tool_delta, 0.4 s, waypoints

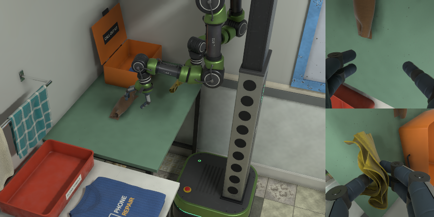R 111 1226 1902, -50 78 37, -62 -62 48, 0, tips 0 -10 146, 12 7 147, -12 7 148. L -129 1249 1703, -41 90 15, 84 44 -31, 70, tips 0 44 146, 12 -43 147, -12 -43 147. Base. Camera 1401, 1 60 80, 100 -1 0

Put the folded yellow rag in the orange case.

R432641524490476544499t500525486i500481490m500480489 L500500500500500500501t500500500i500500500m500499500
